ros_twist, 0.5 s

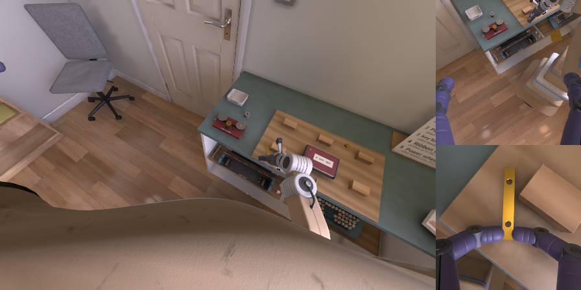R 394 -184 10, 49 10 -86, 21 -98 0, 8, tips 0 -13 130, 0 11 130. L 174 328 524, 40 -51 -76, -80 -60 -2, 126, tips 0 75 146, 0 -74 147. Base. Head 8 62. Camera 76 12 669, 46 7 -88, 15 -99 0

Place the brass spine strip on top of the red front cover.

right_twist: {linear: {x: -0.001, y: 0.012, z: 0.002}, angular: {x: 0.00, y: 0.02, z: -0.23}}
right_gripper: {position: 0.000}
right_thumb: {thumb_x: 0.000, thumb_y: 0.011, thumb_z: -0.005}
right_index: {index_x: 0.000, index_y: -0.017, index_z: -0.009}
left_twist: {linear: {x: 0.001, y: 0.000, z: 0.000}, angular: {x: 0.00, y: 0.00, z: 0.00}}
left_gripper: {position: 0.126}
left_thumb: {thumb_x: 0.000, thumb_y: 0.000, thumb_z: 0.000}
left_index: {index_x: 0.000, index_y: 0.000, index_z: 0.000}
cmd_vel: {linear: {x: 0.000, y: 0.000}, angular: {z: 0.000}}
head: {pan: 0.00, tilt: 0.00}
